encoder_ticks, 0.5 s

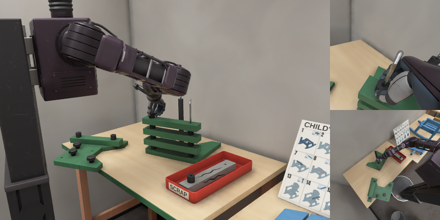R joints 67 -2 -98 82 37 -45 80, 436 251 940, -18 36 -92, 86 50 3, 20, tips 13 23 104, 18 55 105, 3 56 105, -10 50 102, -23 52 92. Torso joints 763. Base. Camera -93 -900 1290, 45 86 -26, 88 -47 -4
2805,2028,938,2986,2469,1538,2957,20,13,23,104,18,55,105,3,56,105,-10,50,102,-23,52,92,763,0,0,2048

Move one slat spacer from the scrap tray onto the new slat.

2806,2029,938,2988,2469,1536,2958,27,13,18,104,18,60,106,3,60,105,-10,55,102,-23,57,92,763,0,0,2048
